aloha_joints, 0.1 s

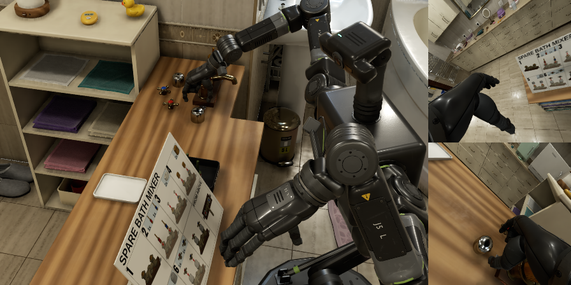R joints 40 114 -49 116 82 -35 33, 387 -520 878, 0 0 -100, 98 -21 0, 42, tips 15 8 124, 15 86 126, 6 44 74, -10 40 66, -21 39 60. L joints 129 66 -60 93 89 -115 27, 406 393 1215, 0 0 -100, -100 0 0, 96, tips 15 12 123, 21 -106 124, 4 -106 125, -13 -107 122, -28 -104 102. Torso joints 197. Base. Camera 579 870 1838, -14 -76 -64, -99 16 2
[2.253, 1.146, -1.041, 1.630, 1.550, -2.005, 0.467, 1.00, 0.015, 0.012, 0.123, 0.021, -0.106, 0.124, 0.004, -0.106, 0.125, -0.013, -0.107, 0.122, -0.028, -0.104, 0.102, 0.704, 1.993, -0.854, 2.023, 1.433, -0.618, 0.580, 0.44, 0.015, 0.008, 0.124, 0.015, 0.086, 0.126, 0.006, 0.044, 0.074, -0.010, 0.040, 0.066, -0.021, 0.039, 0.060, 0.197, 0.000, 0.000, 0.000]

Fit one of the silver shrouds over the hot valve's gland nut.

[2.253, 1.147, -1.041, 1.630, 1.551, -2.004, 0.468, 1.00, 0.015, 0.012, 0.123, 0.021, -0.106, 0.124, 0.004, -0.106, 0.125, -0.013, -0.107, 0.122, -0.028, -0.104, 0.102, 0.689, 1.961, -0.848, 2.040, 1.366, -0.620, 0.631, 0.44, 0.014, 0.007, 0.124, 0.015, 0.086, 0.126, 0.006, 0.044, 0.074, -0.010, 0.040, 0.066, -0.021, 0.039, 0.060, 0.197, 0.000, 0.000, 0.000]
